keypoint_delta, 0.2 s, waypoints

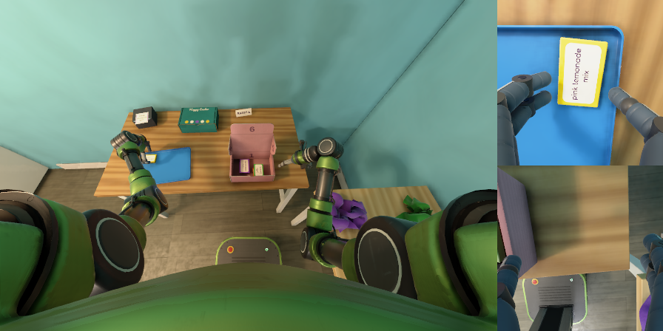R 233 728 407, -1 97 24, 100 0 3, 126, tips 0 -75 145, 12 74 147, -12 74 146. L -575 801 510, -14 99 -1, -7 0 100, 62, tips 0 40 145, 12 -39 146, -12 -39 146. Base. Head 0 61. Camera 848, 0 87 49, 100 0 0

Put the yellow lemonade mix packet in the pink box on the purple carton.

R500500500504500500495500500t500499500i500500500m500500500 L501520500499499504499499495t500500500i500500500m500500500 B500500500 E499500
